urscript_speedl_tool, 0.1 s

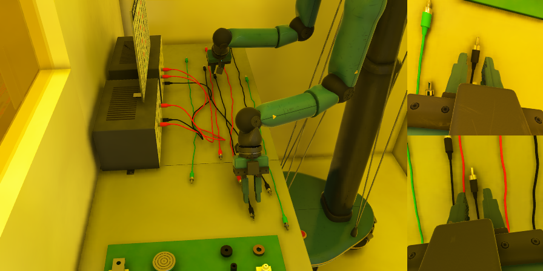R 41 839 1508, -8 87 49, 99 0 17, 24. L 123 848 772, 4 87 -50, -100 0 -9, 24. Base. Camera 895, -1 62 78, 100 2 0

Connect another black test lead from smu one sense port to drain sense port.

speedl(in_tool([0.007, -0.013, 0.116, -0.04, -0.01, 0.03]), a=5) # right
rq_move(189) # right
speedl(in_tool([-0.003, 0.011, 0.075, 0.03, 0.00, -0.04]), a=5) # left
rq_move(189) # left
set_base([0.000, 0.000, 0.00])
